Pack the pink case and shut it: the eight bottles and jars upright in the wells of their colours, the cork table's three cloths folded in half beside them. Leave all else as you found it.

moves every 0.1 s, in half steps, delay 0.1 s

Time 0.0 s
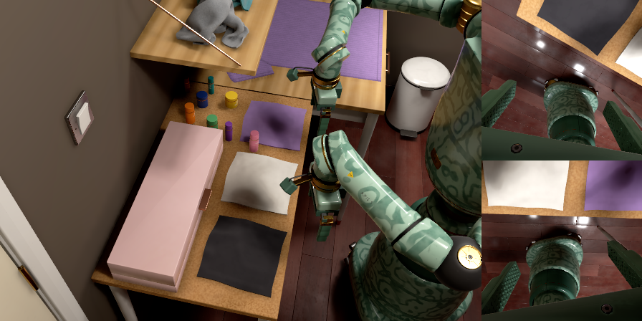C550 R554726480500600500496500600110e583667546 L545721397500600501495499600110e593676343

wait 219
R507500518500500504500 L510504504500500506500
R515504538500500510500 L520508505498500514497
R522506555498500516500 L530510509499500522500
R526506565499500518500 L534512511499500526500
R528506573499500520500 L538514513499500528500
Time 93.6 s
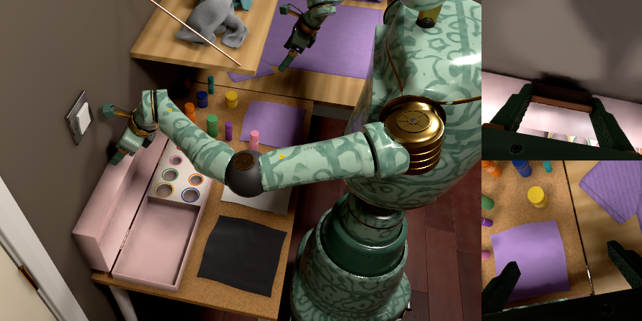C550 R536731554459591509522500598110e612663593 L423726448445583513521499598070e504675390

hold
hold
L499502498498500501510
L499502498498500501508
L503502501498500501500
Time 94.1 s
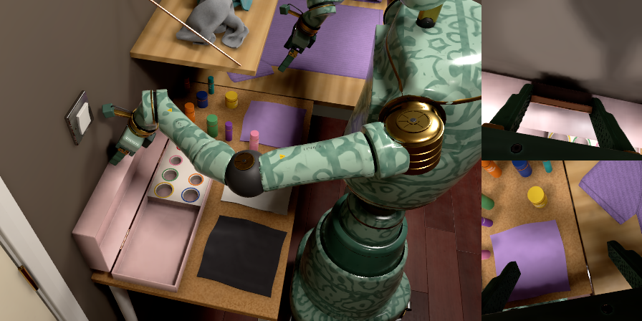C550 R536730554459591509522500598110e612662593 L423726448445583512521499598078e504675390

hold
L503502501498500501514
hold
hold
hold
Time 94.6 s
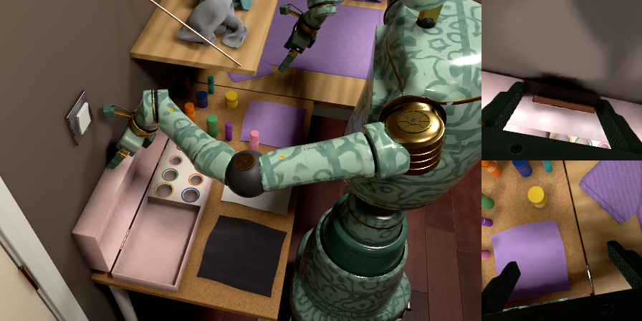C550 R536730553459591509522500598110e612663593 L423726448445582512521500598091e504675390

L503500501
L513486500
L524468497499502498500
L543456489499506498503
L562458483498512494500
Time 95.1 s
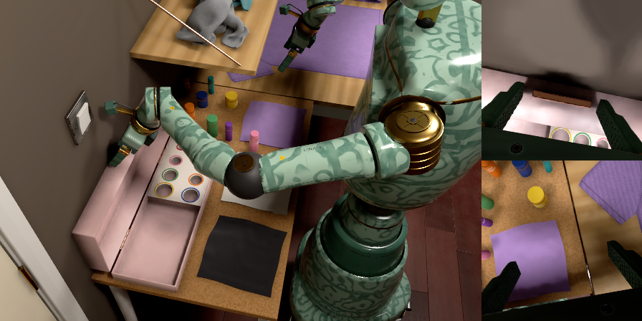C550 R536731554459591509522500598110e612663593 L426721447445583512522500598092e504673384

L574476477498520492500
L582494474495526489497
L586504473494530487500
L586504473494530487496
L583506472495530489496e524490442
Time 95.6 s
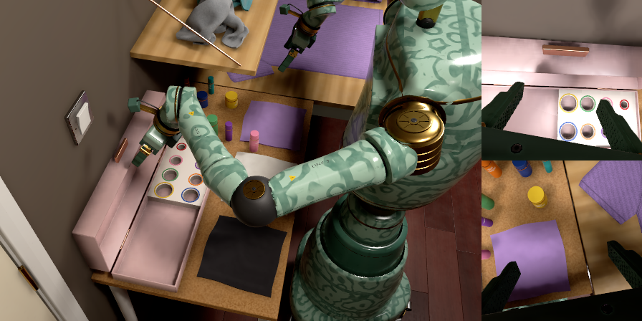C550 R536731554459591509522500598110e612663593 L447717441455587520542502591091e509671366

L580508473495530489500
L574510475493532490496
L568512475493532490500
L560514477493532492497
L554516477494532494500
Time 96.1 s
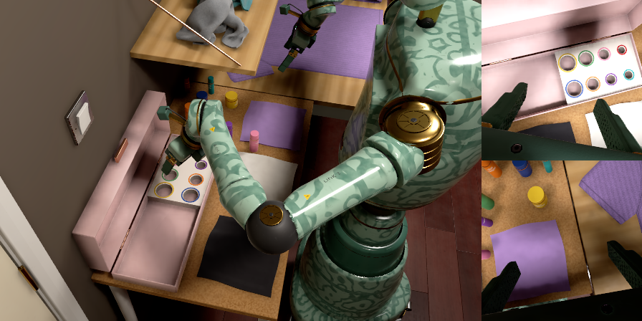C550 R536730554459591509522500598110e612662593 L466720434468591525566503575080e516670354

L550516478492532494500
L547516477492530496496
L545518477492530496500
L545518477492532496496
L545516477492532496500
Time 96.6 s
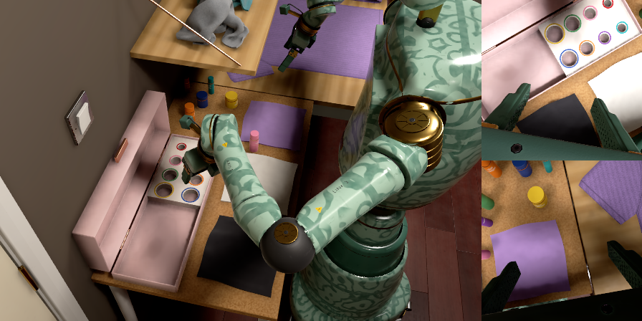C550 R536730554459591509522500598110e612662593 L479724428478594527585505552072e522671347

L545516477492530496500
L545518477492530496500
L545518476492530496496
L545516476492530494500
L545516477492532496497
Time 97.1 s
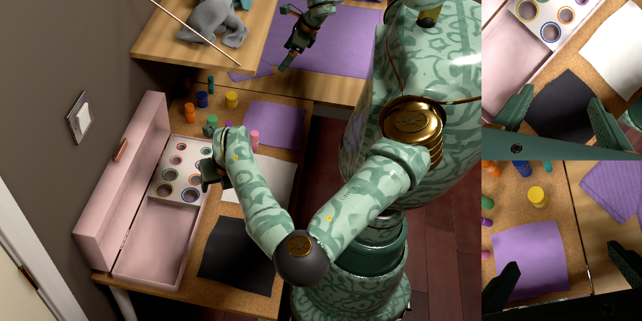C550 R536730554459591509522500598110e612662593 L491729422489596525597505526069e527671341

L545516476492532496500
L545516476492530496497
L543516476492530496500
L541516477492528496500
L538514480492526496500
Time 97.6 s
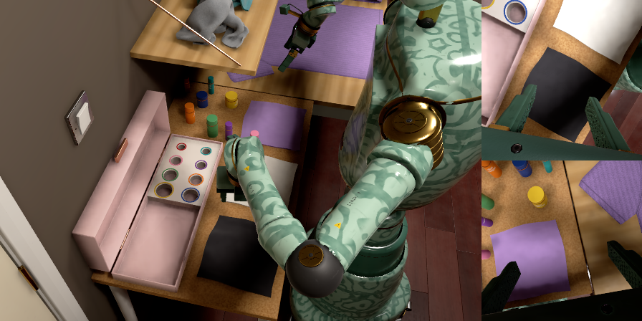C550 R536730554459591509522500598110e612662593 L502733416497598521600503499063e531671338

L533512484493522498497
L527510485495518497500
L519508488497514499500
L511504495
L504500499
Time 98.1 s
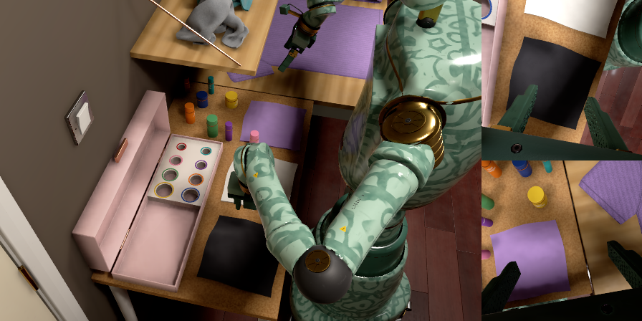C550 R536730554459591509522500598110e612662593 L510736411503599516598500479060e534671335

hold
hold
hold
hold
hold
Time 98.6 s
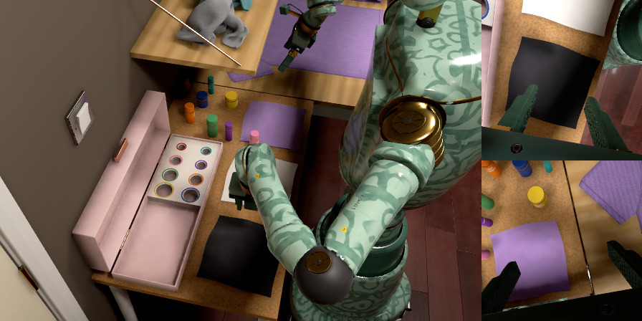C550 R536730554459591509522500598110e612662593 L510736411503599516598500479060e534671335

hold
hold
hold
hold
hold
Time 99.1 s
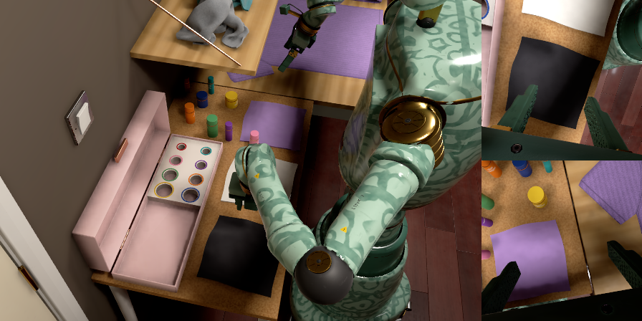C550 R536730554459591509522500598110e612662593 L510736411503599516598500479060e534671335

hold
hold
hold
hold
hold
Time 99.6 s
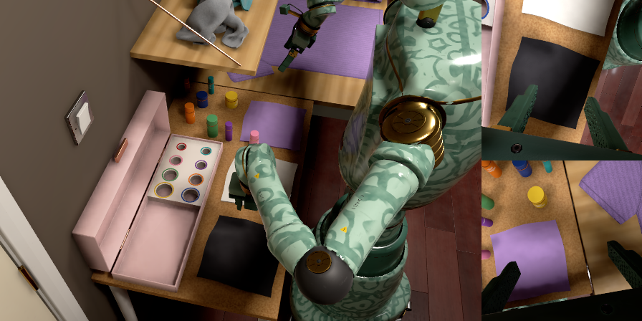C550 R536730554459591509522500598110e612662593 L510736411503599516598500479060e534671335

hold
hold
hold
hold
hold
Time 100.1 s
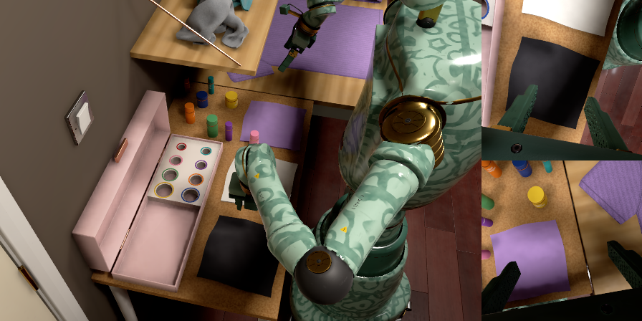C550 R536730554459591509522500598110e612662593 L510736411503599516598500479060e534671335

hold
hold
hold
hold
hold
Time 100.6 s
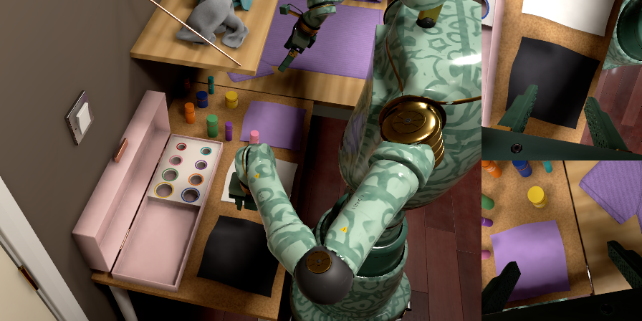C550 R536730554459591509522500598110e612662593 L510736411503599516598500479060e534671335

hold
hold
hold
hold
hold
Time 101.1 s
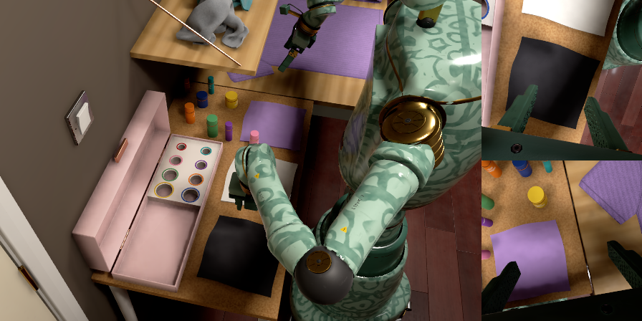C550 R536730554459591509522500598110e612662593 L510736411503599516598500479060e534671335

hold
hold
hold
hold
hold
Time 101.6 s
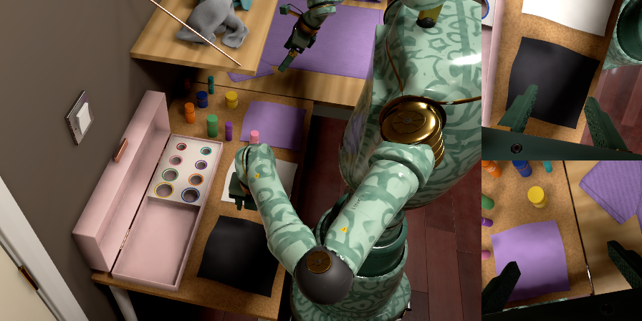C550 R536730554459591509522500598110e612662593 L510736411503599516598500479060e534671335

hold
hold
hold
hold
hold
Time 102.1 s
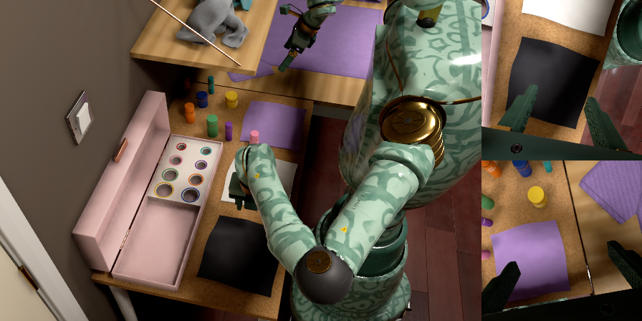C550 R536730554459591509522500598110e612662593 L510736411503599516598500479060e534671335

hold
hold
hold
hold
hold
hold
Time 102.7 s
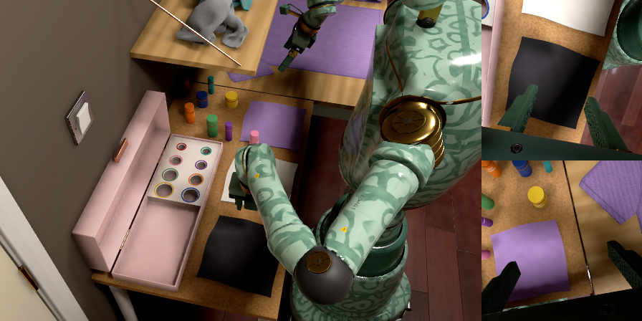C550 R536730554459591509522500598110e612662593 L510736411503599516598500479060e534671335

hold
hold
hold
hold
hold
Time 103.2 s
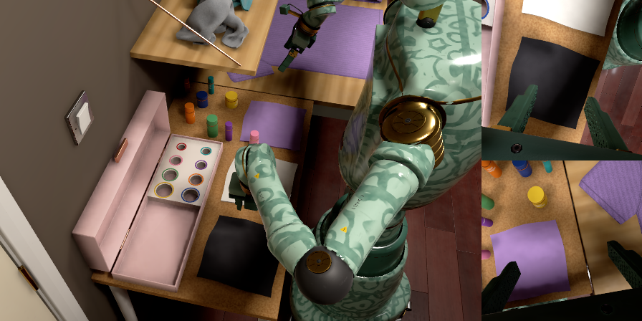C550 R536730554459591509522500598110e612662593 L510736411503599516598500479060e534671335

hold
hold
hold
hold
hold
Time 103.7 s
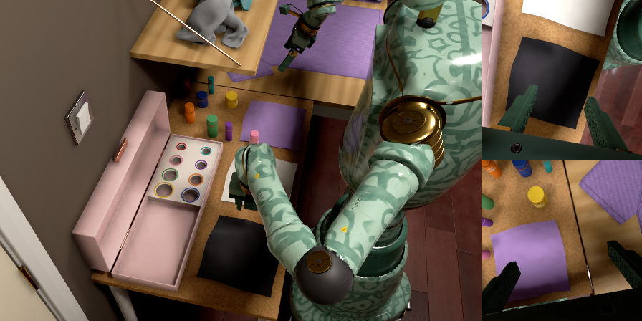C550 R536730554459591509522500598110e612662593 L510736411503599516598500479060e534671335

hold
hold
hold
hold
hold
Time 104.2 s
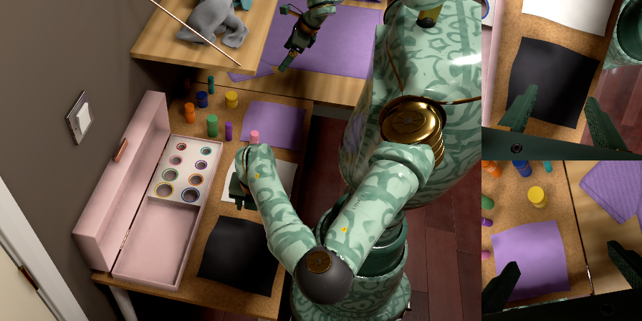C550 R536730554459591509522500598110e612662593 L510736411503599516598500479060e534671335

hold
hold
hold
hold
hold
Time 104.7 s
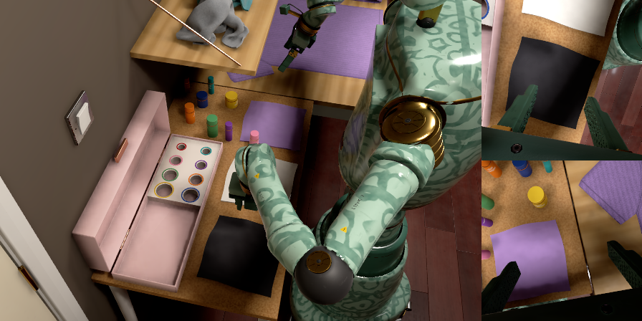C550 R536730554459591509522500598110e612662593 L510736411503599516598500479060e534671335

hold
hold
hold
hold
hold
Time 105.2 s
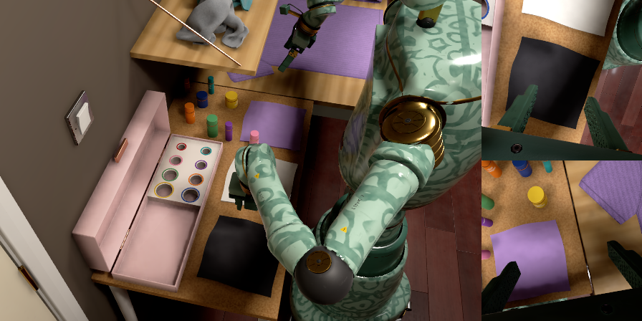C550 R536730554459591509522500598110e612662593 L510736411503599516598500479060e534671335

hold
hold
hold
hold
hold
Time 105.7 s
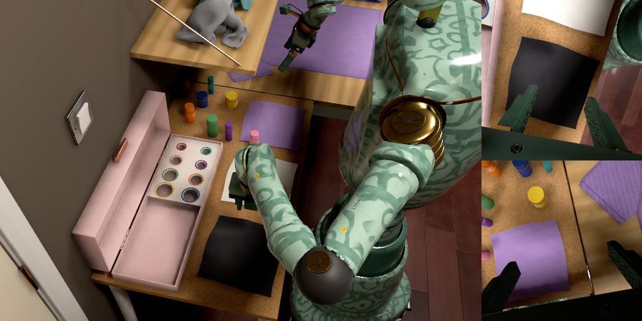C550 R536730554459591509522500598110e612662593 L510736411503599516598500479060e534671335

hold
hold
hold
hold
hold
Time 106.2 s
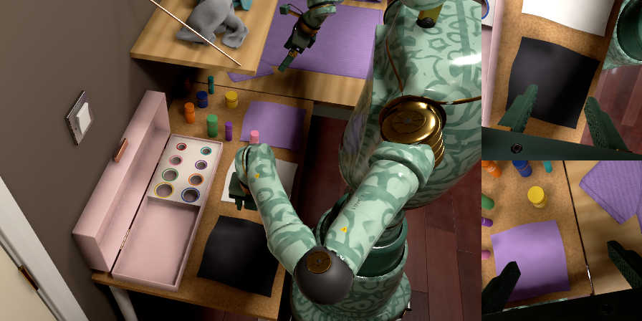C550 R536730554459591509522500598110e612662593 L510736411503599516598500479060e534671335

hold
hold
hold
hold
hold
hold
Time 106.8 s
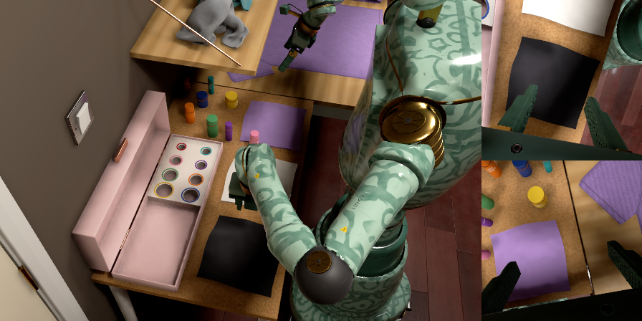C550 R536730554459591509522500598110e612662593 L510736411503599516598500479060e534671335

hold
hold
hold
hold
hold
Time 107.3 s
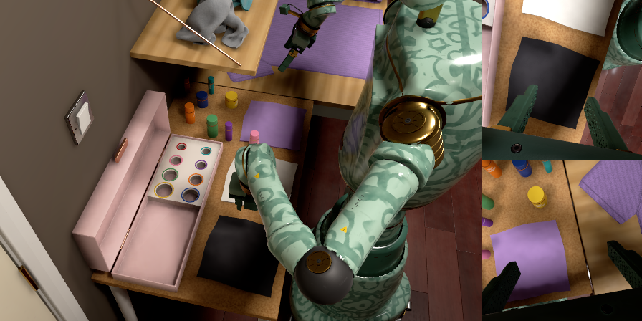C550 R536730554459591509522500598110e612662593 L510736411503599516598500479060e534671335

hold
hold
hold
hold
hold
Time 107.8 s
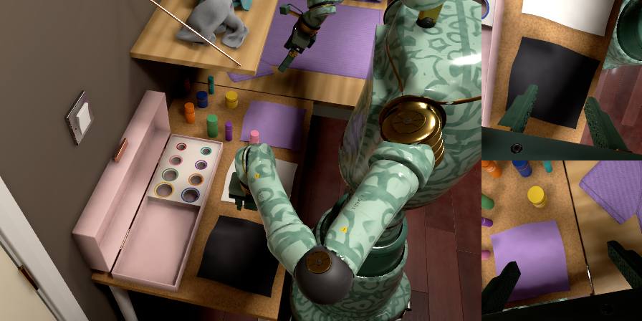C550 R536730554459591509522500598110e612662593 L510736411503599516598500479060e534671335

hold
hold
hold
hold
hold
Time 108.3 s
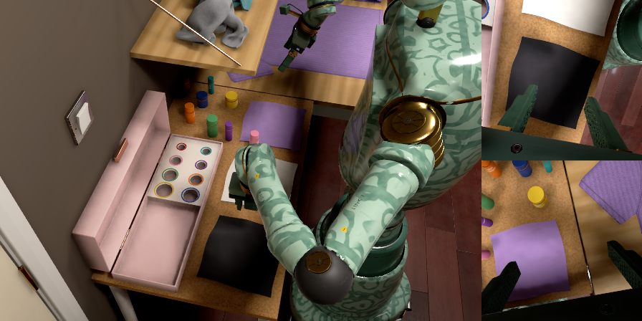C550 R536730554459591509522500598110e612662593 L510736411503599516598500479060e534671335

hold
hold
hold
hold
hold
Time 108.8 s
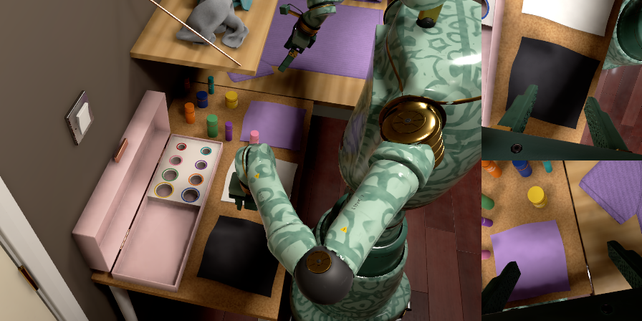C550 R536730554459591509522500598110e612662593 L510736411503599516598500479060e534671335

hold
hold
hold
hold
hold
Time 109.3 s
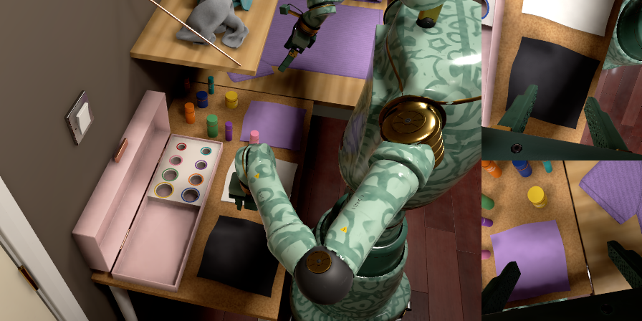C550 R536730554459591509522500598110e612662593 L510736411503599516598500479060e534671335

hold
hold
hold
hold
hold
